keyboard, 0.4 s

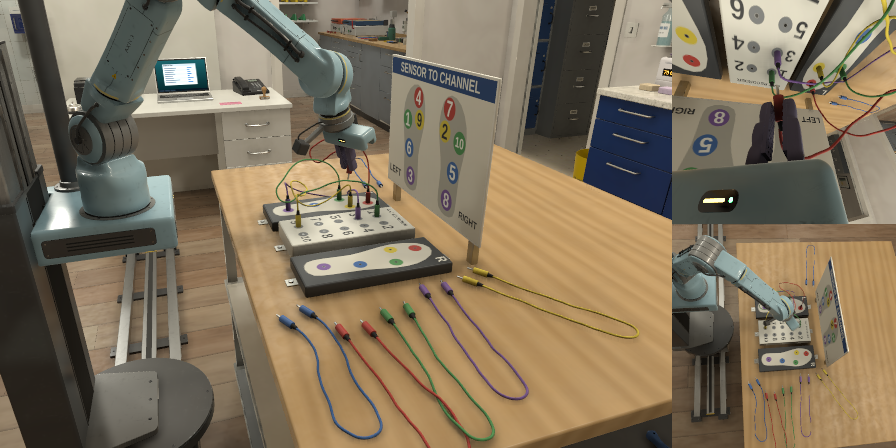R 20 310 1005, 21 95 23, -74 0 67, 11. Base. Camera 480, 0 41 91, 100 0 0

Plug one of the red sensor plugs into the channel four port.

> d24 f56 s21 i8 q4 l7 x11
